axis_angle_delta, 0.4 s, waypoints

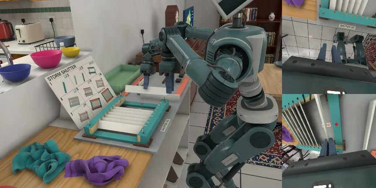R 462 36 131, -1 39 -92, 1 -92 -39, 4. L 255 330 253, 0 0 -100, -8 -100 0, 18. Base. Camera 38 1203 616, 33 -86 -39, -94 -34 -5

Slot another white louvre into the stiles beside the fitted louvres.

right position: 2.7 6.2 -3.0; rotation: 1.00 -0.01 -0.06 21.1; gripper: 0.0
left position: 0.0 0.0 0.0
base: 0.0 0.0 0.0
